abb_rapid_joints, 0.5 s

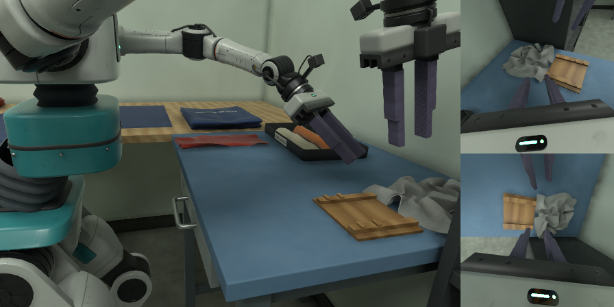R joints 117 52 -110 80 -81 81 -60, 582 -361 977, 26 -1 -97, 96 -6 26, 38. L joints 92 -2 -105 65 -94 27 14, 604 -219 895, 41 -67 -62, -86 -51 -1, 40. Torso joints 289. Base. Camera 163 -715 1087, 30 90 -31, 95 -31 3
T_ROB_R: MoveAbsJ [116.9,51.6,-110.4,80.3,-81.4,80.8,-59.6], vmax, fine, tool0;
T_ROB_R: g_MoveTo 38.1;
T_ROB_L: MoveAbsJ [91.7,-1.7,-104.5,65.0,-94.3,26.7,14.2], vmax, fine, tool0;
T_ROB_L: g_MoveTo 40.0;
Set_torso [288.7];
Set_base [0.0,0.0,0.0];

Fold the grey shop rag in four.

T_ROB_R: MoveAbsJ [116.8,51.5,-110.3,80.0,-81.3,81.0,-60.4], vmax, fine, tool0;
T_ROB_L: MoveAbsJ [91.1,-2.5,-104.5,64.0,-94.9,25.7,15.4], vmax, fine, tool0;
